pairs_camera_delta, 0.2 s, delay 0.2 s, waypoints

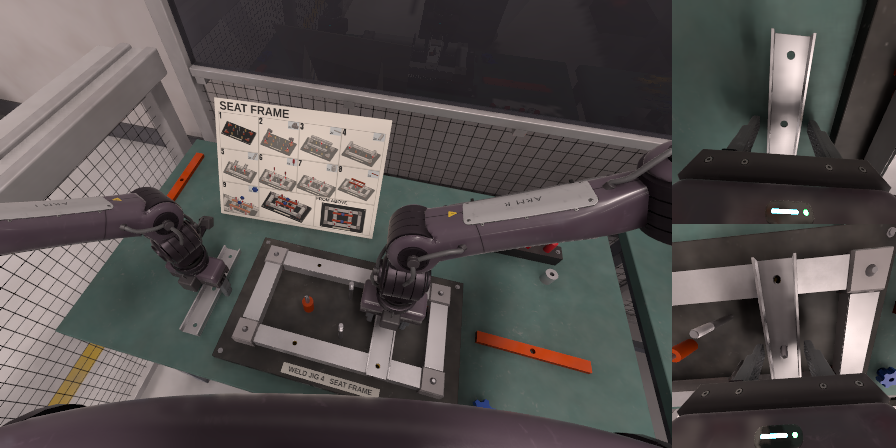R 103 194 666, 0 56 83, 97 21 -14, 56. L -292 147 768, 0 56 83, 96 22 -15, 68. Base. Head 3 56. Camera 713, 0 -56 -83

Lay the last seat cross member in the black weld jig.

R: position x=+0 y=-1 z=-1 rotation rx=-0.3 ry=+0.3 rz=+0.5 | L: position x=+0 y=+0 z=+0 rotation rx=-0.2 ry=-0.2 rz=+0.1 grip=-35 | base forward=+0 left=+0 turn_left=+0.0 | head pan=-0.5 tilt=+0.1
